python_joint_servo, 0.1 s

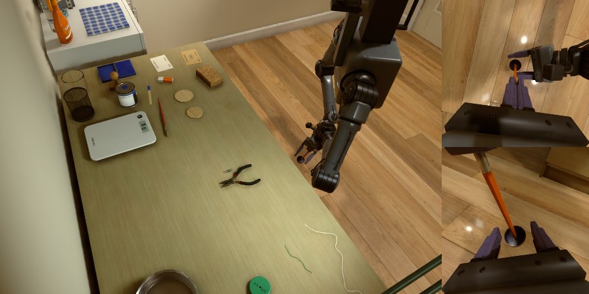R joints 11 27 -114 82 45 -14 -169, 147 8 117, 49 62 -61, 87 -40 28, 62. L joints 15 40 -104 124 24 -70 -152, 119 40 242, 20 -24 -95, -77 -63 0, 5. Torso joints 22. Base. Camera 370 1296 1611, 12 -65 -75, -98 -18 0
right.servo_j([0.190, 0.476, -1.987, 1.434, 0.780, -0.240, -2.955])
right.gripper.move(0.062)
left.servo_j([0.270, 0.689, -1.823, 2.171, 0.415, -1.221, -2.655])
left.gripper.move(0.005)
torso.move(0.022)
base.move(0.000, 0.000, 0.000)

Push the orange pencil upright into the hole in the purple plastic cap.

left.servo_j([0.269, 0.689, -1.822, 2.172, 0.413, -1.221, -2.655])
left.gripper.move(0.000)
